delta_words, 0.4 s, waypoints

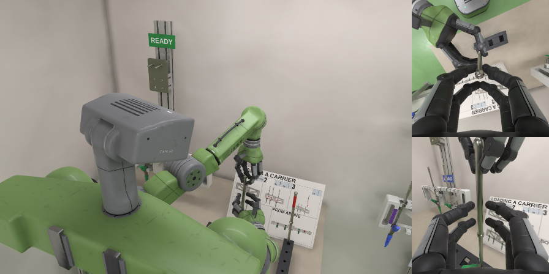R 163 734 893, -15 -1 99, 99 -1 15, 18, tips 18 -17 146, 18 17 147, -18 17 147, -18 -17 146. L 175 648 911, 0 100 -1, -70 0 71, 5, tips 19 9 147, 18 -12 147, -18 -6 145, -18 5 146. Base. Camera 1056, 1 46 89, 100 -2 0

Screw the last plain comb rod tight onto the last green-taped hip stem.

R up 1 cw 1 open 1t500500500i500500500m500500500r500500500 L right 5 near 14 cw 53 close 5t500488494i500518492m500514493r500486493 B500500500
